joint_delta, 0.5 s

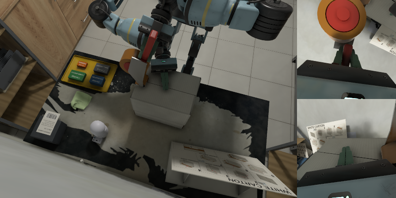R joints 96 15 -94 109 -3 -65 86, 546 95 1006, 84 48 -25, 50 -87 0, 0. L joints 134 17 -93 109 49 -89 -70, 562 13 1192, 88 -1 -47, -12 96 -25, 22. Torso joints 441. Base. Camera 901 201 1727, -35 -19 -92, -43 90 -2

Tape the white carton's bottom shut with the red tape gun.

R512504503563533438491505 L490560506553487513517479 B500500500
